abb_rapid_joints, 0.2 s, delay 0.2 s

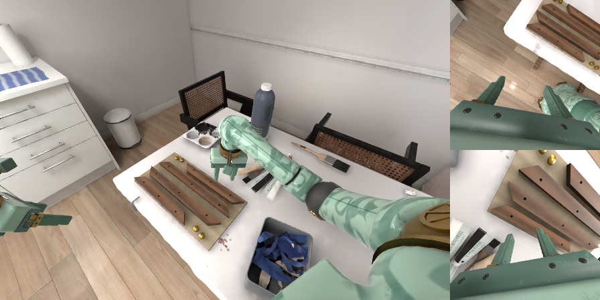R joints 37 26 -25 97 92 -135 -79, 496 -229 851, 6 13 -99, 36 92 14, 46. L joints 59 50 -51 102 98 -92 19, 539 234 939, 28 -31 -91, -76 -65 -1, 80. Torso joints 324. Base. Head -29 44. Camera 144 -39 1365, 63 -35 -69, -48 -88 0
T_ROB_R: MoveAbsJ [37.2,26.0,-25.0,97.0,92.0,-134.6,-79.2], vmax, fine, tool0;
T_ROB_R: g_MoveTo 46.3;
T_ROB_L: MoveAbsJ [58.9,49.9,-51.1,101.8,98.2,-92.0,19.4], vmax, fine, tool0;
T_ROB_L: g_MoveTo 79.8;
Set_torso [324.4];
Set_base [0.0,0.0,0.0];
Set_head [-28.6,43.8];

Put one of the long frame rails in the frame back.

T_ROB_R: MoveAbsJ [45.4,13.0,-35.2,86.2,86.9,-137.6,-97.2], vmax, fine, tool0;
T_ROB_L: MoveAbsJ [58.9,49.9,-51.1,101.8,98.2,-91.9,19.3], vmax, fine, tool0;
Set_base [0.0,-0.2,0.0];
